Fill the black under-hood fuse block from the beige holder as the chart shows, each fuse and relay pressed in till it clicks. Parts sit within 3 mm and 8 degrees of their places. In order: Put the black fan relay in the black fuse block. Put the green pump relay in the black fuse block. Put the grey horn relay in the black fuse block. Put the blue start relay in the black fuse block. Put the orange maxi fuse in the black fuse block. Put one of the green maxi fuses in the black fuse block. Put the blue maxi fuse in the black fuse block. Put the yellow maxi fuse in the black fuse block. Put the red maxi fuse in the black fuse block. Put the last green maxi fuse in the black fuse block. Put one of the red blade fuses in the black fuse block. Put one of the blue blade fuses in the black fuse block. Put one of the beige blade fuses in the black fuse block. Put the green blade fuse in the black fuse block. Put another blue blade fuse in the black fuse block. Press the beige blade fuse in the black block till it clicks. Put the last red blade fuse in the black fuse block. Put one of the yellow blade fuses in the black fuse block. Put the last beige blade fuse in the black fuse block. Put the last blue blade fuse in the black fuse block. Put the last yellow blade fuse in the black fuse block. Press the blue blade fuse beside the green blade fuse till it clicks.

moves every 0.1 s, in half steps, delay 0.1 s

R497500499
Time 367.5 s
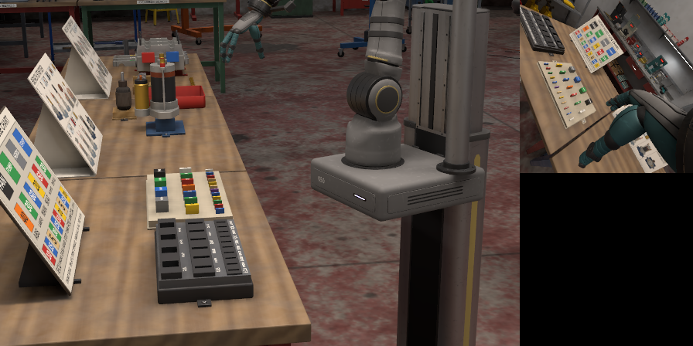C516 R491584789500600500413500451080t513490603i518589604m503590605e577537760

B501503498
B503511491
B507523482
B511536473
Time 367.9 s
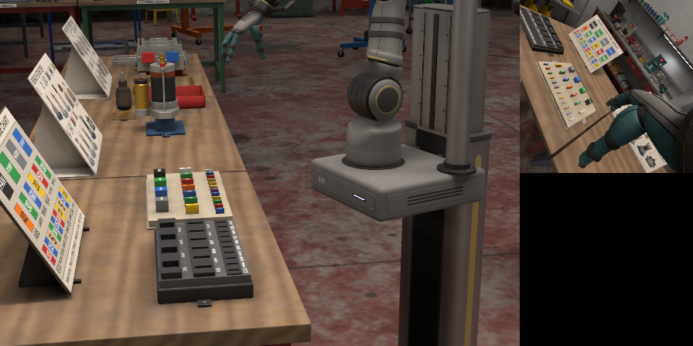C516 R492584789500600500412500453080t513490603i518589604m503590605e577537759

B514546465
B517554458
B519561452
B521566449
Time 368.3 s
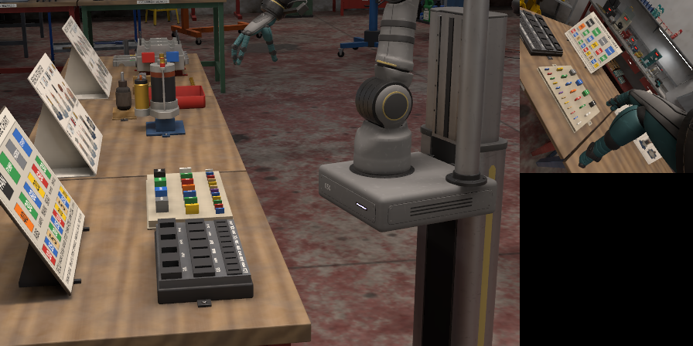C516 R500584778500600500408500462080t513490603i518589604m503590605e581537742

B522568447
B522567448
B521564450
R498500501 B519559454
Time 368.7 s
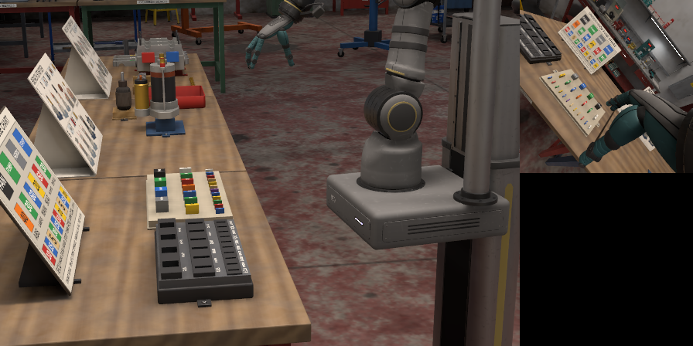C516 R508584761500600500403500475080t513490603i518589604m503590605e584537714

B516552459
B513543466
B510533474
B506521484
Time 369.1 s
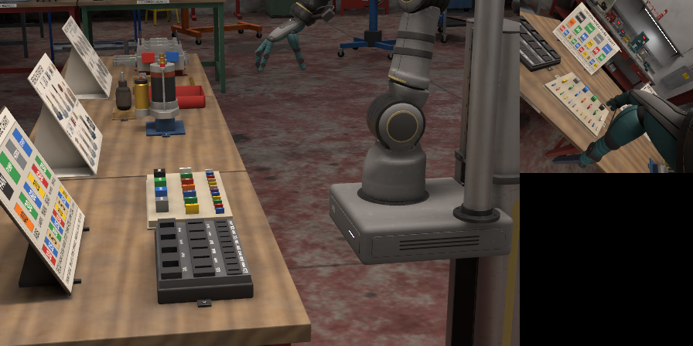C516 R514584748500600500401500486080t513490603i518589604m503590605e583537692

hold
hold
hold
hold
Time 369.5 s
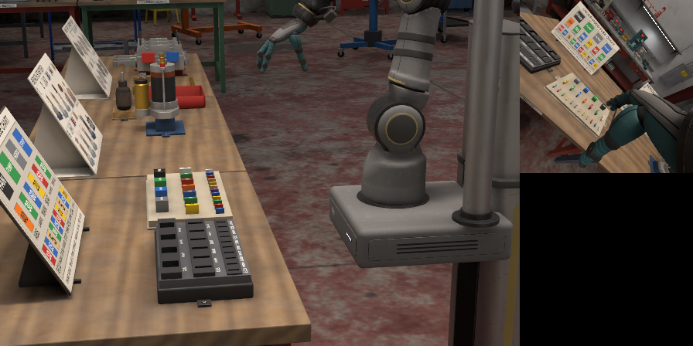C516 R514584746500600500401500488080t513490603i518589604m503590605e583537687

hold
R497504499
R498518501e500518500
R498538501e500536500
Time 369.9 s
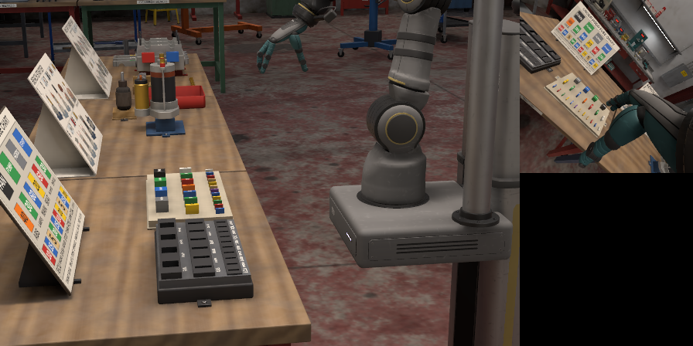C516 R514584746500600500401500488080t513490603i518589604m503590605e583537687

R498558501e500552500
R497568499e500558500
R497566499e500558500
R497562499e500558500
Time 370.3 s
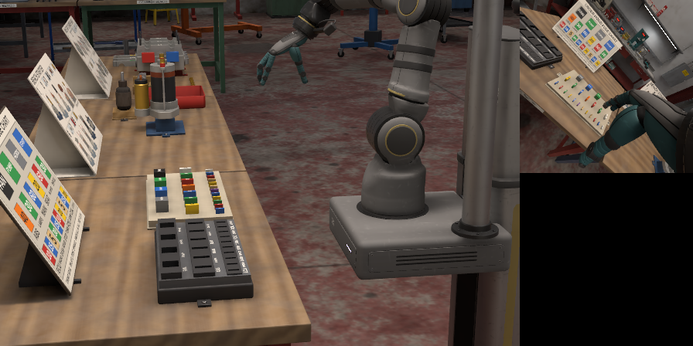C516 R514592746500600500401500488080t513490603i518589604m503590605e583543687

R498556501e500558500
R498548501e500558500
R500532500e500546500
hold
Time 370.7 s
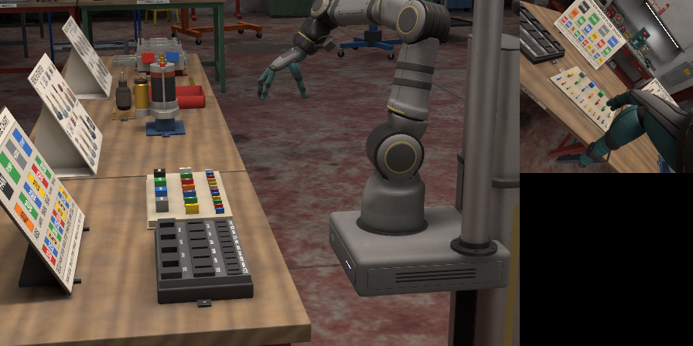C516 R514601746500600500401500488080t513490603i518589604m503590605e583552687

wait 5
Ri501500500m501500500
Ri502500500
Rm502500500
hold
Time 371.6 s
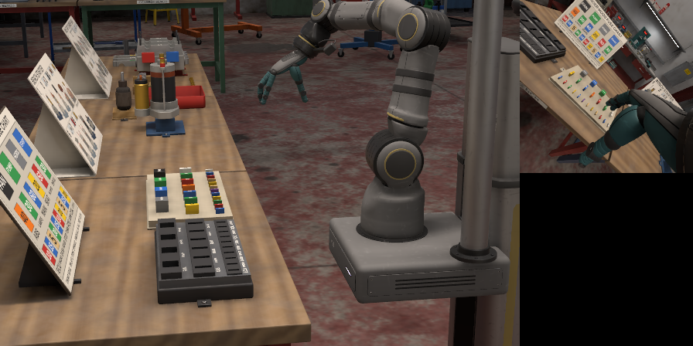C516 R514602746500600500401500488080t513490603i519589604m504590605e583556687

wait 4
R494496501502500499500
R482490505508502498500e483496493
R462480509515502494500e462492488
R435474514523504492500e435488484
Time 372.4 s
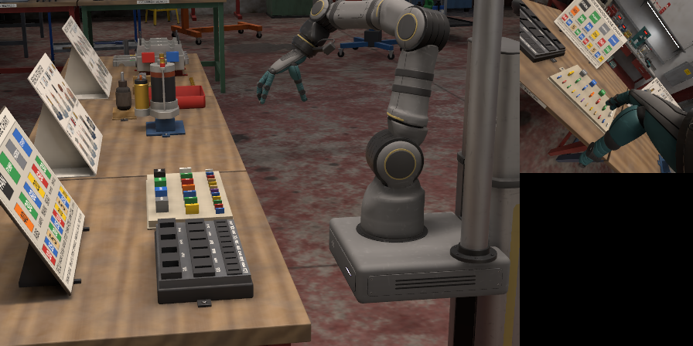C516 R513601746500600502401500488080t513490603i520589604m506590605e582556687

R405476516526502489500e408490485
R376490518527500488500
R351516517523498488500e370506510
R334550520517494489500e364518529
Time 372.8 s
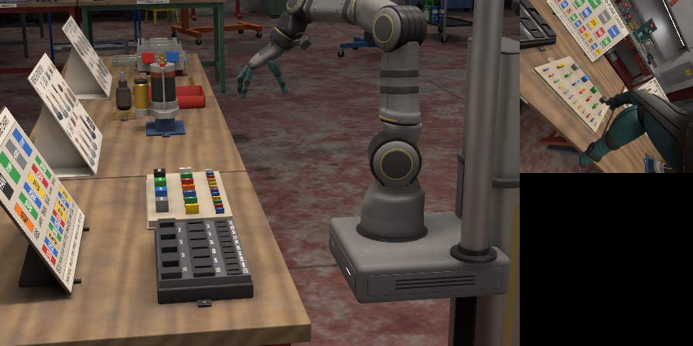C516 R500598749506599515401508490080t513490603i520589604m506590605e570554685

R330582520505494493500e367534552
R335610521493494499500e379548575
R350622520480496506500e399558587
R374620519475498513500e424562592
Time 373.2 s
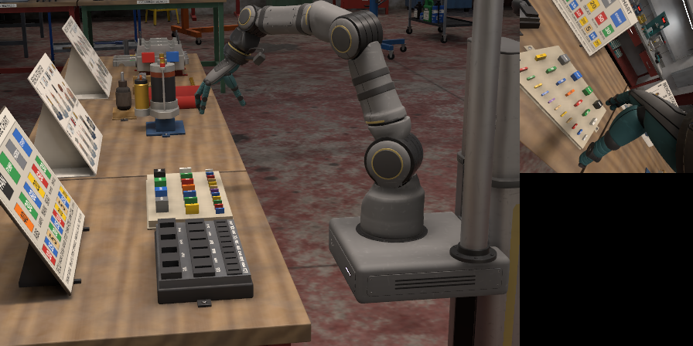C516 R475609753510598518402513487080t513490603i520589604m506590605e550558691

R398604517473502517500e446558587
R424582515474504518500e467550574
R447554512479504516500e481538555
R470532507
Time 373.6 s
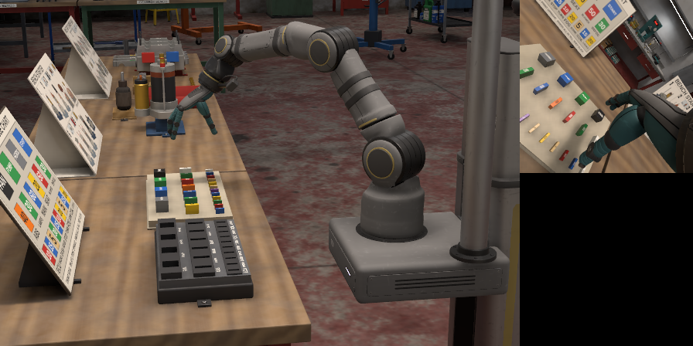C516 R459625755504600504401504486080t513490603i520589604m506590605e539567704

hold
hold
hold
hold
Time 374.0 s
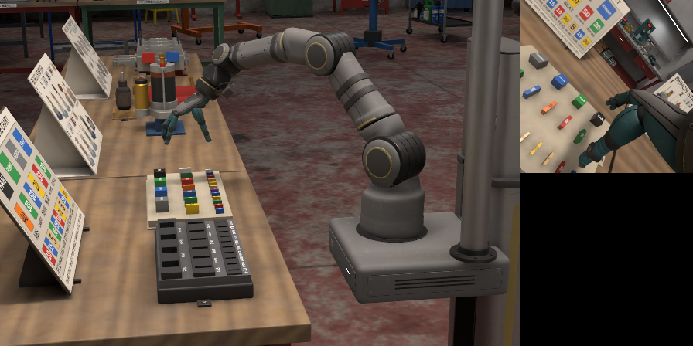C516 R456628755500600500401500487080t513490603i520589604m506590605e538570708

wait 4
R492504502t500505501i500492501m500494500
R482508505t500511501i500486501m500489500
R464518510t500512501i500486501m500488500
R448526514t500512500i500489500m500488500
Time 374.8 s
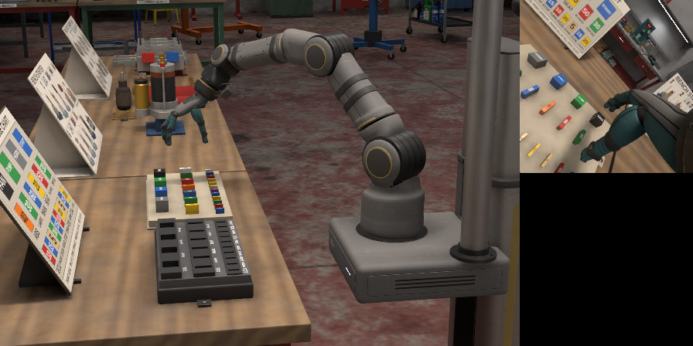C516 R455629756500600500401500487070t513497605i520578606m505582605e537570709

R436536516t500510500i500496500m500489500
R432540518t500505500i500496500m500495500
R434546517t500501500i501500500m500499500
R439552514t500510499i500494499m500496499
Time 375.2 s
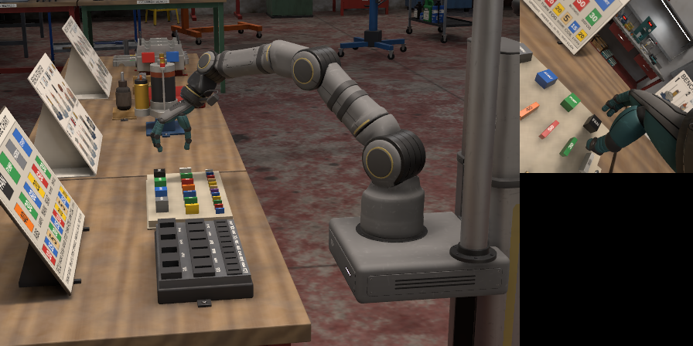C516 R446634758500600500401500487051t513507605i520571606m505571605e531578712

R452562512t500502500i500499500m500498500
R464566510t500511499i499495500m500493499
R478560505t500497500i500501500m500500501
R489548501t500497500m500501500
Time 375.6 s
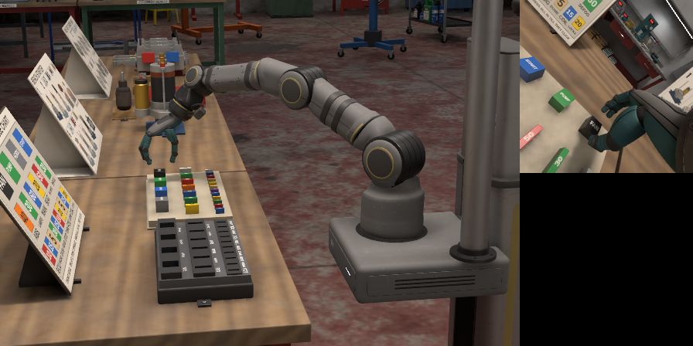C516 R439643760501600500401501487040t513514604i520567605m505567605e524589716

R496532500
R500518500
hold
R500504500
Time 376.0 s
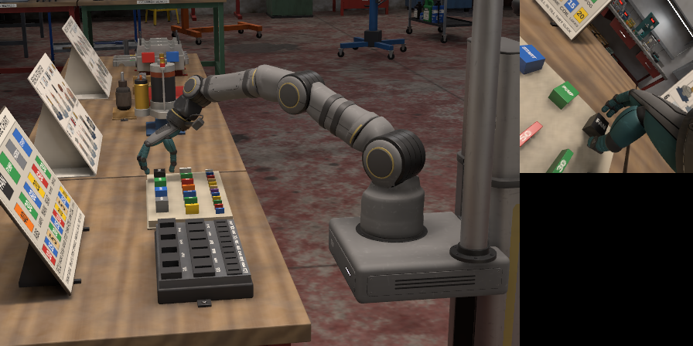C516 R438648760500600500401500487046t513510604i520569605m505569605e523592717

hold
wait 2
Rt500503500i500497500m500498500
Rt500506500i500495500m500495500
Ri500495500
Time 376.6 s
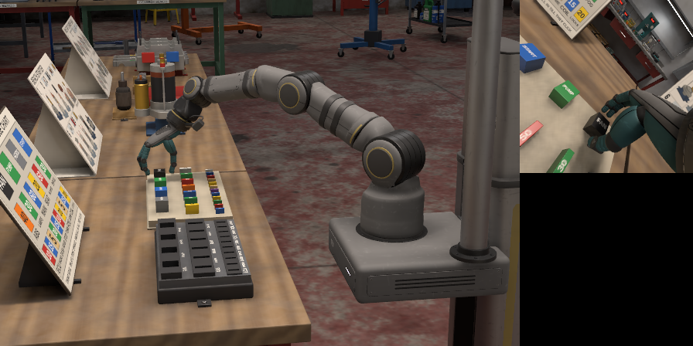C516 R438648760500600500401500487044t513511604i520568605m505568605e523592717

Rt500505500i500495500m500495500
Rt500504500i500495500m500495500
Rt500504500i500495500m500495500
Rt500504500i500495500m500495500
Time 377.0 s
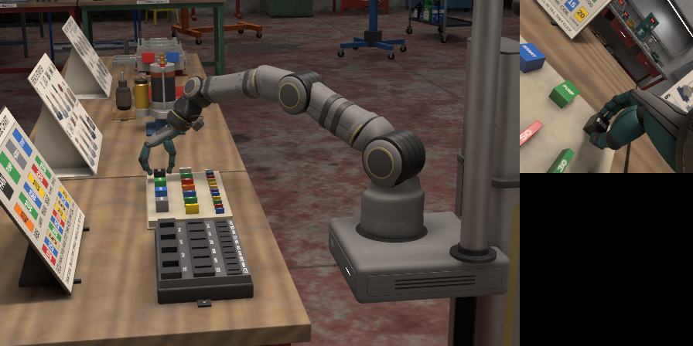C516 R438648760500600500401500487032t513517604i520561605m505562605e523592717

Rt500504500i500496500m500495500
Rt500504500i500495500m500495500
Rt500499500i500499500m500498500
Rt500505499i500498499m500498499
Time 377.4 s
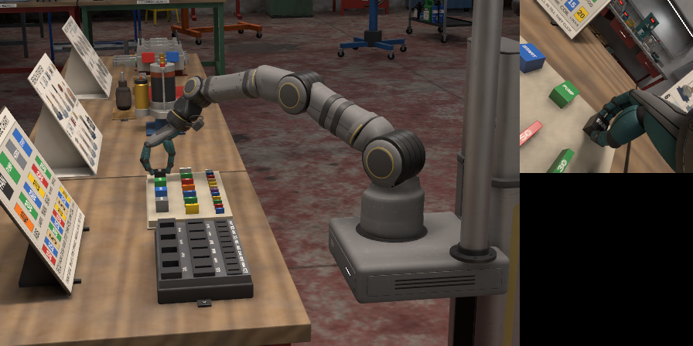C516 R438648760500600500401500487025t513519605i520557606m505557605e523592717

Rt501512497i499495498m500496498
Rt501517495i499493498m500494497
Rt501516496
Rt501516496i499492499m499493498
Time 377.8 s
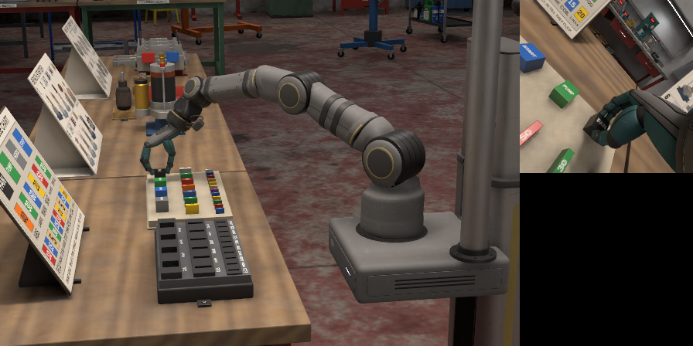C516 R438648760500600500401500487023t513521604i520557605m506557605e523592717

Rt501515496i499492498
hold
hold
R500490500
R499478498
